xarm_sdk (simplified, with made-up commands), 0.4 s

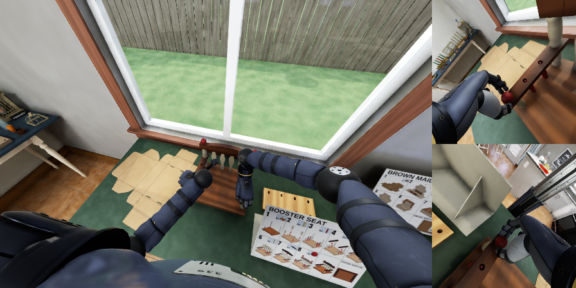R 412 -52 175, 0 1 -100, -97 -23 0, 29, tips 15 25 124, 23 68 125, 7 68 125, -10 40 66, -22 40 59. L 421 222 175, 1 -1 -100, -36 -93 0, 30, tips 15 -25 124, 24 -70 125, 7 -69 125, -10 -40 66, -21 -39 59. Base. Head 14 49. Camera 125 19 878, 63 16 -76, 25 -97 0
right.set_servo_cartesian([412.3, -52.2, 174.7, -179.9, 0.5, -76.4])
right.set_gripper_position(252)
right.move_thumb(15.5, 24.9, 124.0)
right.move_index(23.4, 68.3, 125.2)
right.move_middle(6.5, 68.5, 125.5)
right.move_ring(-10.2, 40.4, 66.2)
right.move_little(-21.7, 39.6, 59.2)
left.set_servo_cartesian([421.2, 221.6, 174.9, 179.7, -0.7, -21.1])
left.set_gripper_position(265)
left.move_thumb(14.9, -24.6, 124.2)
left.move_index(23.7, -69.6, 124.9)
left.move_middle(6.6, -69.5, 125.0)
left.move_ring(-9.9, -40.1, 65.9)
left.move_little(-21.4, -38.7, 59.2)
base.move(0.0, 0.0, 0.0)
head.move(14.4, 49.3)

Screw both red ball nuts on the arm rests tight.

right.set_servo_cartesian([412.5, -52.0, 174.2, -179.5, 0.1, -90.4])
right.set_gripper_position(68)
right.move_thumb(17.4, 50.7, 115.2)
right.move_index(21.9, 55.2, 121.7)
right.move_middle(5.5, 55.1, 120.6)
right.move_ring(-10.2, 40.4, 63.7)
right.move_little(-20.7, 39.6, 57.2)
left.set_servo_cartesian([422.2, 220.8, 174.9, 180.0, -0.1, -35.6])
left.set_gripper_position(57)
left.move_thumb(20.2, -67.5, 105.1)
left.move_index(21.2, -48.5, 118.4)
left.move_middle(5.8, -49.4, 116.7)
left.move_ring(-9.9, -40.2, 61.2)
left.move_little(-20.4, -39.5, 55.7)
head.move(14.5, 49.3)
